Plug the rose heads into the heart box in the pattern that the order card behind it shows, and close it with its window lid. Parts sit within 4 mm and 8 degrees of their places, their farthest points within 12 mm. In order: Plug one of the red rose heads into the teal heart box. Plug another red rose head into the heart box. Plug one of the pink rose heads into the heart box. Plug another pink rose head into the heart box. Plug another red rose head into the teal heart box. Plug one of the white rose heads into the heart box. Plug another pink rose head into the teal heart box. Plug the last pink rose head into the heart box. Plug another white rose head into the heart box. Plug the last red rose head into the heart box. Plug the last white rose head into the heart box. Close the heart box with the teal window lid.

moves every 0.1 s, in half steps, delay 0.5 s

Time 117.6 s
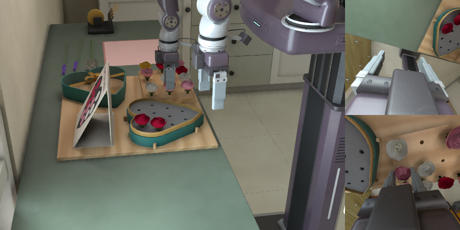C529 R499677618500600500485500599043e501550619 L525636514500600500475500597094e543512522

R501504502500500500497
R503498501500500500497
R503484501500500500497
R500464500500500500497
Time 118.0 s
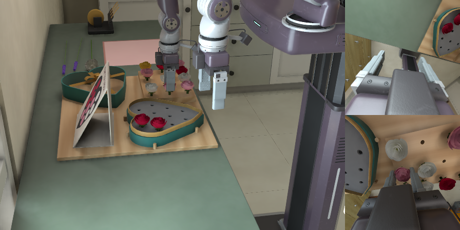C529 R499678618500600500485500599039e501551619 L525636514500600500475500597094e543512522

R502440499500500500497
R502424495500500500497
R502424473500500500497
R503434447500500500497
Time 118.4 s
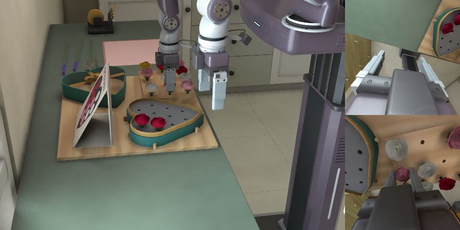C529 R499678618500600500484500599037e501551619 L525636514500600500475500597094e543512522

R502458439500500500497
R500482440500500500497
R499494442502500499497
R501496437500500500497
